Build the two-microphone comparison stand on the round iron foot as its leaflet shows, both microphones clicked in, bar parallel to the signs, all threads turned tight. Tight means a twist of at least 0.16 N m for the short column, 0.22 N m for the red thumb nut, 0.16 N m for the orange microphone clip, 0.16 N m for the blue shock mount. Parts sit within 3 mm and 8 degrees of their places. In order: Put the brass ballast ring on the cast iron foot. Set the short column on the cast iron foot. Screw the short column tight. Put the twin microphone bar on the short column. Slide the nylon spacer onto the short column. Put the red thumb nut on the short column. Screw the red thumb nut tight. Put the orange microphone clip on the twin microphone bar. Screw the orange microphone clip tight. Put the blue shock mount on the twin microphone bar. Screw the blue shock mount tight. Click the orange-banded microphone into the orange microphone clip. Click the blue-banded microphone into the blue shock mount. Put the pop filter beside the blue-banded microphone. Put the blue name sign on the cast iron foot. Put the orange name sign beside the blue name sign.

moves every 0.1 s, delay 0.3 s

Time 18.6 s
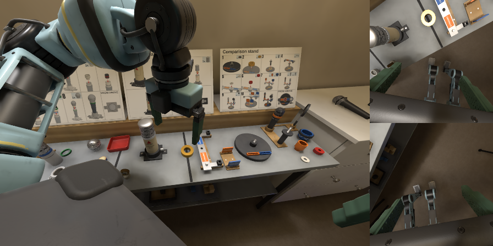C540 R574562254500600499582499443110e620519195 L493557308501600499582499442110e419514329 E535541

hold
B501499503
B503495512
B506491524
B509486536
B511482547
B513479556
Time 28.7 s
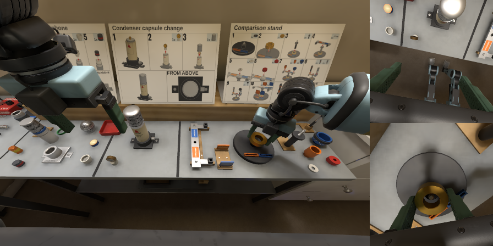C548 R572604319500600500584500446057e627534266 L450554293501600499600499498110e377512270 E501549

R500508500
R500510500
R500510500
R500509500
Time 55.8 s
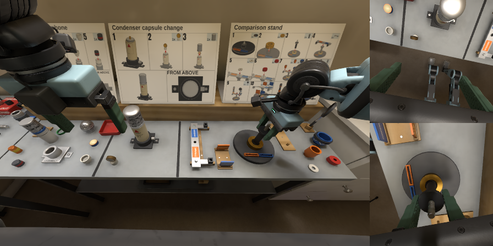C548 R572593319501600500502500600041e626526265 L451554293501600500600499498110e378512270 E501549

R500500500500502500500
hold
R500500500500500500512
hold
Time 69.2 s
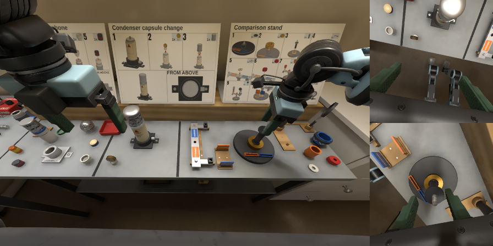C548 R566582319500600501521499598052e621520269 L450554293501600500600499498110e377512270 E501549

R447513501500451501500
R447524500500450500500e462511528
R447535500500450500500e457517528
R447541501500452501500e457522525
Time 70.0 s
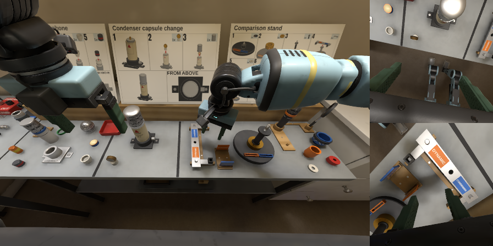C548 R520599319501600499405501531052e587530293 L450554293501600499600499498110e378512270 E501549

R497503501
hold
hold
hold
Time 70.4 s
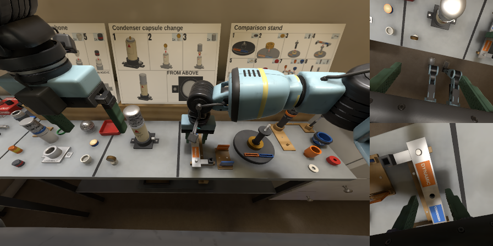C548 R510607320501600500400501501052e580534296 L450554293501600500600499498110e378512270 E501549

R501505502500499500500
R501509504
R501510503500499500500
R500507501
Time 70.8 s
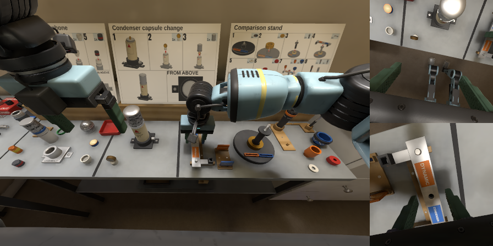C548 R511607320500600500400500502052e581534296 L450554293501600500600499498110e378512270 E501549

R500504500
hold
hold
hold
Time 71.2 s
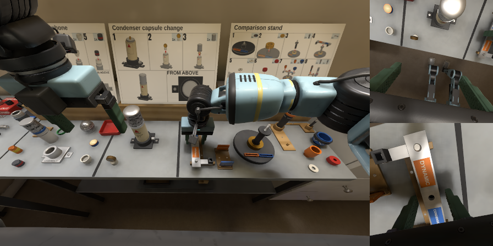C548 R511611321500600500400500500052e580536296 L450554293501600499600499498110e378512270 E501549

R500500500500500500460
R500500500500500500460
R500500500500500500460
R500500500500500500490
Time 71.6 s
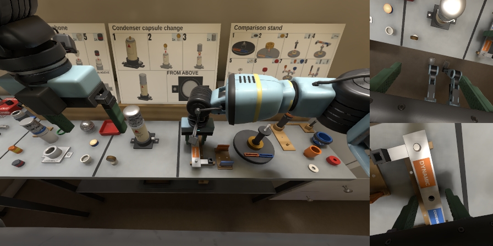C548 R511611321500600500400500500042e580536296 L450554293501600500600499498110e378512270 E501549

R500496500500500500490
R500490500500500500490
R505479501500504500500
R514467501500510500500
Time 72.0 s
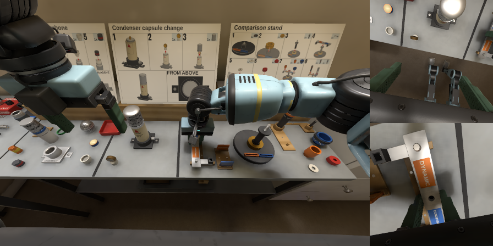C548 R511611321501600500400501500032e580536296 L450554293501600499600499498110e378512270 E501549

R528459503500520500500
R544456504499533500500e539473482
R556454506499541500500e544471476
R560454506499544500500
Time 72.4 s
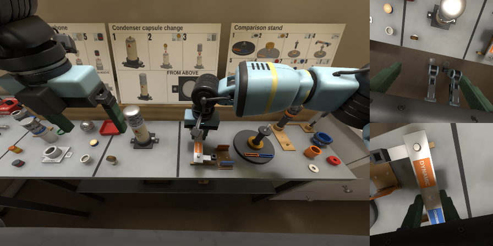C548 R517598322500600500401500517032e587529293 L451554293501600499600499498110e378512270 E501549

R561458506499546499500
R561464506499546499500
R560478506499545499500
R558495506499544499500
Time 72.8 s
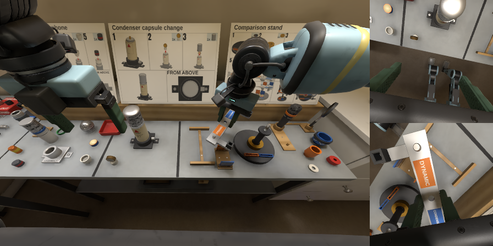C548 R543578324500600500433500574032e606519282 L450554293501600500600499498110e377512270 E501549

R550507506500537499500
R536513504500526500500e516506486
R520512502500515500500e509504492
R507505501e503501497
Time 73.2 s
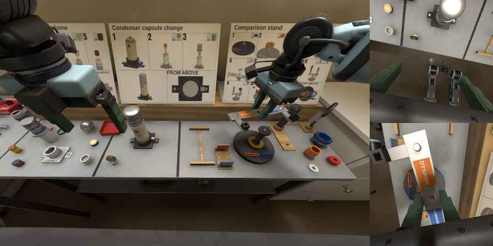C548 R567574326500600500491500600032e619519271 L450554293501600500600499498110e377512270 E501549

R501500500500501499500
hold
hold
R500502494
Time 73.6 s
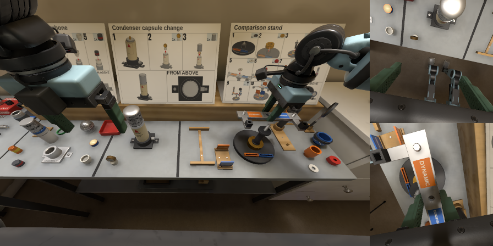C548 R573578327500600500505500600032e622520268 L450554293501600499600499498110e378512269 E501549

R499503487
R499501482500501501500
R500499481
R500500488
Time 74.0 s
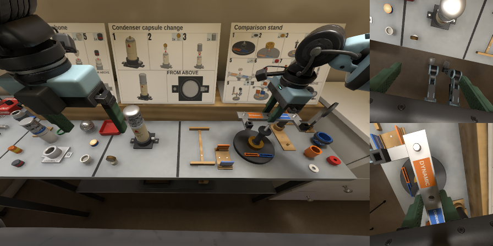C548 R572578324501600500505500600032e623520267 L450554293501600499600499498110e378512269 E501549

R500500496
hold
hold
R501500500
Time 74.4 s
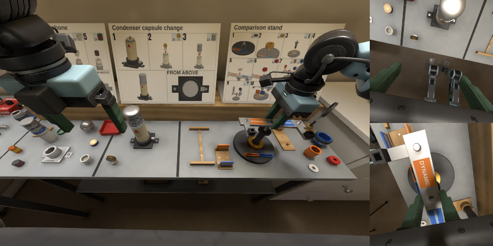C548 R572578319500600500506500600032e626521264 L450554293501600500600499498110e378512270 E501549

R501501499
R500504500
R500507500
R500511500
R501514500
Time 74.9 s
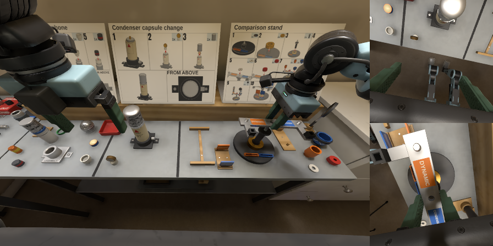C548 R572579318500600500505500600032e626521264 L450554293501600499600499498110e378512270 E501549

R501515500
R501513500
R501508500
hold
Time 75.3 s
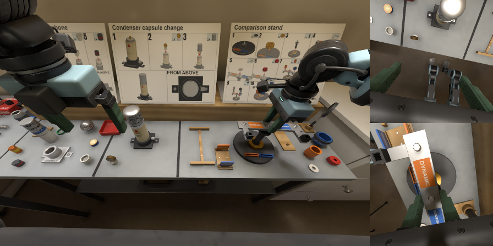C548 R572584319500600500505500600032e626523264 L450554293501600499600499498110e378512270 E501549

hold
hold
R501502500500500500511
hold
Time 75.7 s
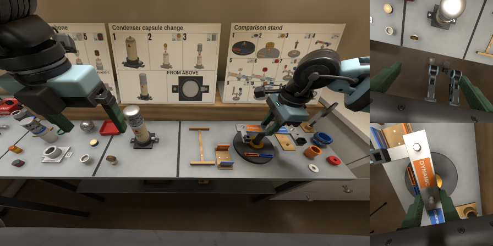C548 R572587319500600500505500600032e626524265 L451554293501600500600499498110e378512270 E501549

R500501500
hold
hold
hold
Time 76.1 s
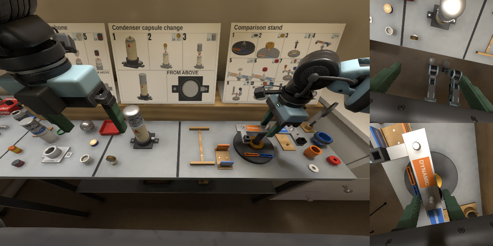C548 R572588319500600500505500600043e626524265 L450554293501600499600499498110e378512270 E501549

hold
R500493500
R500486500
R501477499500497500500e499488497
R504471498500491499508
R509477496500479499500
R515487493500467500500
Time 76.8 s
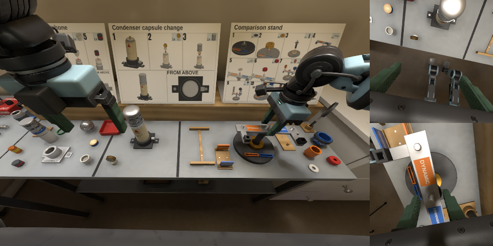C548 R572585319500600500505500600043e626523264 L450554293501600499600499498110e378512270 E501549

R519495491500458500500
R521499490500453500500e512507484
R521500490500451500500e512507483
R521500490500451499500e511506483
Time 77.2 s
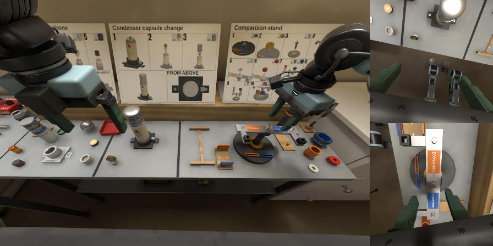C548 R577575316500600500467500594051e630522259 L450554293501600499600499498110e378512270 E501549

R522500490500450499500e511506482
R521500490500450500500
R521500490500450500500
R521500490501451500500
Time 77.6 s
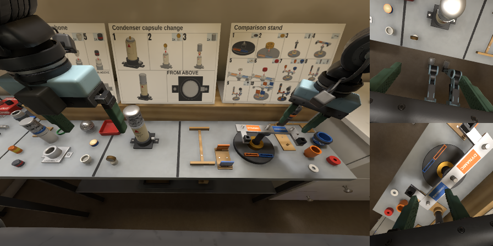C548 R586575312500600500416501555051e634524253 L450554293501600499600499498110e378512270 E501549

R522500490501450500500
R522501490500450499500e508506481
R521506491500451499500e507506482
R521513491500450499500e507509481
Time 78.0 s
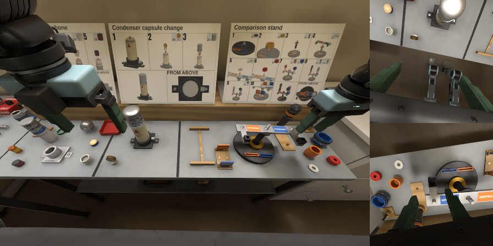C548 R596575307500600500404500473051e639529243 L450554293501600500600499498110e378512270 E501549

R521526490500450500500
R521536490500450500500
R522543490500451499500
R522545491501451499500
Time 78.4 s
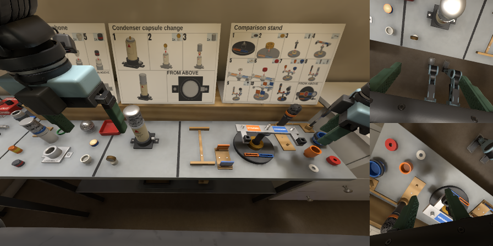C548 R606579303500600500449500414051e642533235 L450554293501600499600499498110e378512270 E501549

R521545491501450500500
R520542491500453500500
R517535492500461499500
R512525495501471499500
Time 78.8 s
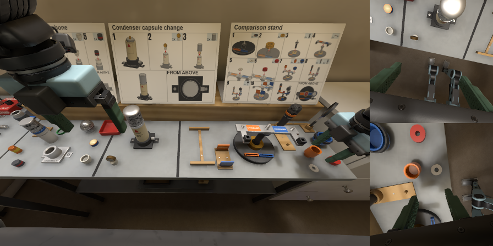C548 R615598298500600500522500402051e644540226 L450554293501600500600499498110e378512270 E501549

R507513497500485500500
R502503499500496500500
hold
R499500500500500500500
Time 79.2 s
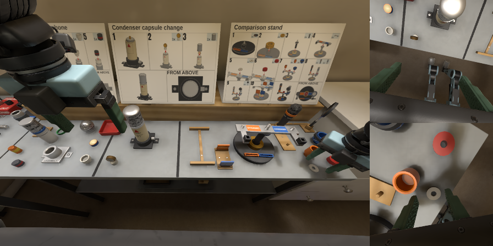C548 R621611295500600500566500425051e645541224 L450554293501600500600499498110e378512269 E501549

hold
R498501498
R495502497
R496507498
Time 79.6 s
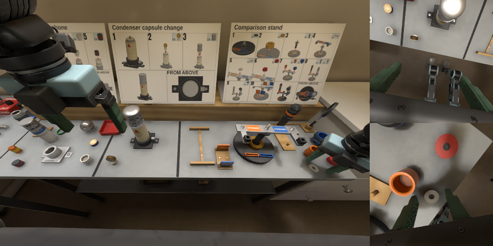C548 R622612295500600500569500428051e645542223 L450554293501600500600499498110e378512270 E501549

R499512499
R500510500
R500504500
hold
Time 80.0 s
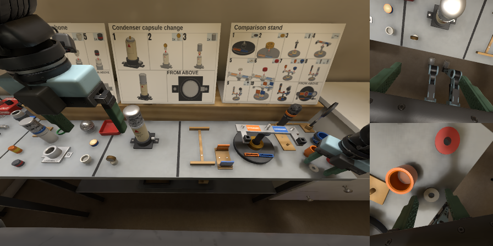C548 R620614294500600500569500428051e645542223 L451554293501600500600499498110e378512270 E501549

R500500500
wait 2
R500500500500500500460
R500500500500500500460
R500500500500500500460
R500500500500500500469
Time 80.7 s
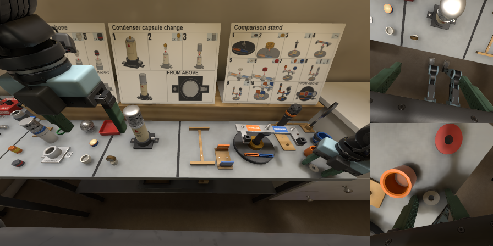C548 R620616294500600500569500428051e645542224 L450554293501600500600499498110e378512270 E501549

hold
hold
R500496500
R500490500
R495480497500499500500
